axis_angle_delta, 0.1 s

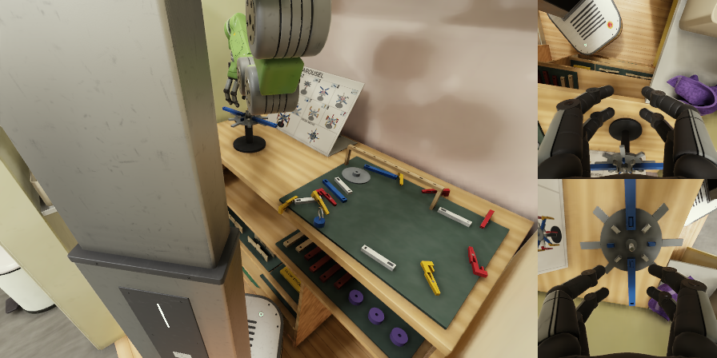R 607 32 187, 3 4 -100, -87 49 -1, 59, tips 19 -38 147, 18 37 147, -18 37 146, -18 -37 146. L 365 142 155, 10 -6 -99, 56 83 0, 38, tips 18 27 147, 18 -27 147, -18 -27 147, -18 27 147. Base. Camera -394 -249 558, 79 13 -60, 16 -99 0

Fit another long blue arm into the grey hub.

right position: -1.7 -5.9 1.0; rotation: -0.34 0.94 0.05 0.4; gripper: 7.8; thumb: 0.0 -0.9 0.1; index: 0.0 1.0 0.0; middle: 0.0 1.0 0.1; ring: 0.0 -1.0 0.1
left position: 0.0 0.0 0.0; rotation: 0.94 -0.34 0.03 0.2; thumb: 0.0 0.0 0.0; index: 0.0 0.0 0.0; middle: 0.0 0.0 0.0; ring: 0.0 0.0 0.0
base: 0.0 0.0 0.0
